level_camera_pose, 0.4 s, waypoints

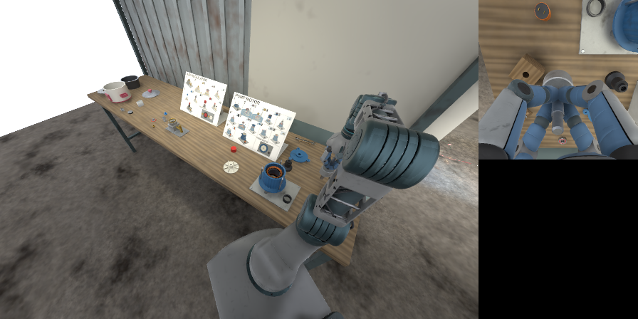R 386 514 438, 1 100 1, -15 -1 99, 7, tips 0 -11 156, 11 0 157, 0 14 157, -15 0 157. Base. Camera 733, 0 74 67, 100 0 0
R597628360501600501485499599007t500500500i500500500m500500500r500500500 B500500500

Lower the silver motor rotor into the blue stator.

R556617366501600502484498599000t500534473i454500454m499451452r549500454
